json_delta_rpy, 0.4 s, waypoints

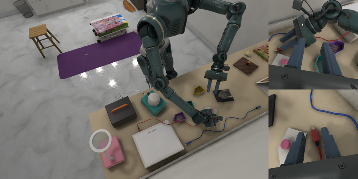R 641 -239 42, 47 65 -60, 73 -67 -15, 31. L 518 -196 215, 37 -78 -50, -91 -42 0, 30. Base. Camera 468 -793 962, -37 35 -86, 75 66 -6

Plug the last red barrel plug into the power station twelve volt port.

{"right": {"position": {"x": 5.1, "y": 8.9, "z": -23.1}, "rotation": {"roll": 4.9, "pitch": 5.3, "yaw": 0.5}}, "left": {"position": {"x": 0.0, "y": 0.1, "z": 0.1}}, "base": {"forward": 0.0, "left": -0.1, "turn_left": 0.0}}
